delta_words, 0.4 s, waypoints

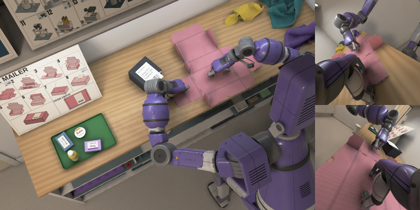R 317 1368 694, 1 100 1, -96 2 -29, 30, tips 16 16 107, 16 76 107, 6 44 74, -10 40 66. L 111 1368 584, 7 100 3, -88 8 -46, 31, tips 17 -15 107, 16 -78 108, 6 -44 74, -10 -41 66. Base. Camera 1367, 1 93 36, 100 -1 0

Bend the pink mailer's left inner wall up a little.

R down 14 near 1 tipright 1 open 2t499500501i499503503m500500500r500500500 L right 4 up 3 away 4 tipaway 0 close 1t499499499i500500500m500500500r500500500 B500500500
